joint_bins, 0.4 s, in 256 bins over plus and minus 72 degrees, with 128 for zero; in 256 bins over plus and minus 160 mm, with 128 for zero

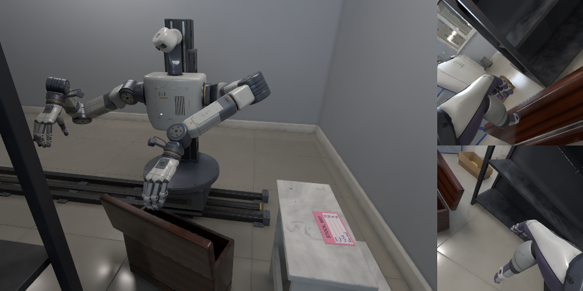R joints -20 63 52 132 74 -94 19, 374 -434 584, 0 0 -100, 100 0 0, 96, tips 15 -12 123, 21 106 124, 4 106 125, -13 107 122, -28 104 102. L joints 110 27 -125 99 47 -41 79, 651 65 509, 24 1 -97, -91 36 -22, 45, tips 15 -17 125, 21 -77 125, 4 -77 125, -12 -77 122, -28 -80 109. Torso joints 218. Base. Camera 1242 286 983, -91 -5 -42, -6 100 2

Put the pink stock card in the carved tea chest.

128 128 128 128 128 128 128 255 128 128 128 128 128 128 128 128 128 128 128 128 128 128 128 133 141 131 128 141 113 104 120 128 128 128 128 128 128 128 128 128 128 128 128 128 128 128 128 128 128 128
